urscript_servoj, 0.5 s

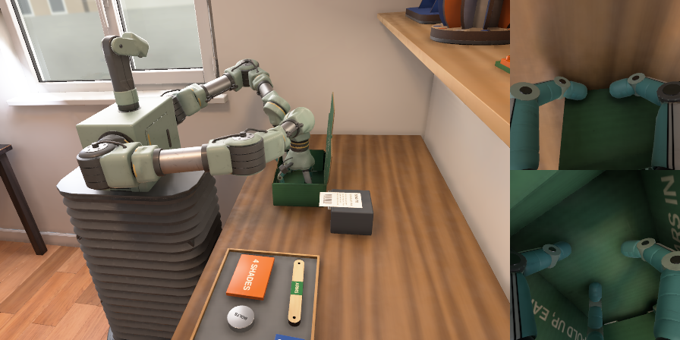R joints 92 -4 -94 69 -120 105 98, 515 93 14, 0 0 -100, -52 86 0, 65, tips 0 -40 143, 36 21 143, -35 21 143. L joints 110 51 -118 119 -118 82 75, 467 254 10, 17 0 -98, 85 51 15, 38, tips 0 27 132, 17 -9 133, -30 -17 133. Torso joints 243. Base. Camera 596 -934 622, -19 87 -46, 98 18 -7
servoj([1.6126, -0.0613, -1.6323, 1.2112, -2.0909, 1.8403, 1.7167]) # right
rq_move(138) # right
set_thumb([0.000, -0.040, 0.143]) # right
set_index([0.036, 0.021, 0.143]) # right
set_middle([-0.035, 0.021, 0.143]) # right
servoj([1.9137, 0.8826, -2.0566, 2.0726, -2.0607, 1.4301, 1.3040]) # left
rq_move(187) # left
set_thumb([0.000, 0.027, 0.132]) # left
set_index([0.017, -0.009, 0.133]) # left
set_middle([-0.030, -0.017, 0.133]) # left
set_torso([0.243])
set_base([0.000, 0.000, 0.0000])

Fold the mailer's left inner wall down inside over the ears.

servoj([1.5828, -0.0611, -1.6430, 1.2185, -2.1082, 1.8177, 1.7425]) # right
rq_move(133) # right
set_thumb([0.000, -0.041, 0.144]) # right
set_index([0.034, 0.030, 0.146]) # right
set_middle([-0.034, 0.020, 0.144]) # right
servoj([1.9139, 0.8867, -2.0592, 2.0652, -2.0560, 1.4306, 1.2913]) # left
rq_move(220) # left
set_index([0.009, -0.006, 0.133]) # left
set_middle([-0.028, -0.017, 0.133]) # left
set_base([0.000, 0.000, 0.0003])
